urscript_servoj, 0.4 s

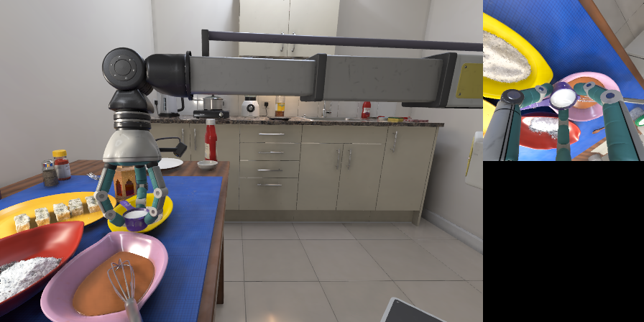R joints -49 214 199 12 -91 -95, 563 678 82, -17 12 -98, -79 57 20, 38, tips 0 -27 146, 23 13 147, -24 14 147. Torso joints 603. Camera 158 836 278, 67 -71 -23, -72 -69 2
servoj([-0.8633, 0.214, 0.199, 0.2051, -1.5911, -1.6530])
rq_move(186)
set_thumb([0.000, -0.027, 0.146])
set_index([0.023, 0.013, 0.147])
set_middle([-0.024, 0.014, 0.147])
set_torso([0.603])

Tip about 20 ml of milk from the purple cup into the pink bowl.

servoj([-0.9288, 0.221, 0.207, 0.2090, -1.5771, -1.5892])
rq_move(213)
set_thumb([0.000, -0.023, 0.145])
set_index([0.019, 0.011, 0.145])
set_middle([-0.020, 0.011, 0.145])
